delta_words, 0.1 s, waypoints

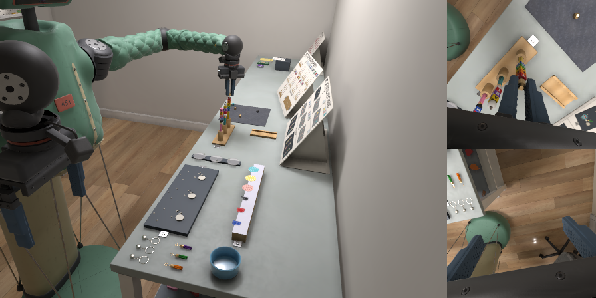R -244 335 387, 0 100 0, -23 0 -97, 110. L 51 486 1402, 0 100 0, 96 0 29, 11. Base. Camera 1526, 2 48 87, 100 -4 0

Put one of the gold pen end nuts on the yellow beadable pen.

R right 0 tipaway 0 L down 5 near 1 tipaway 1 cw 1 close 3 B500500500
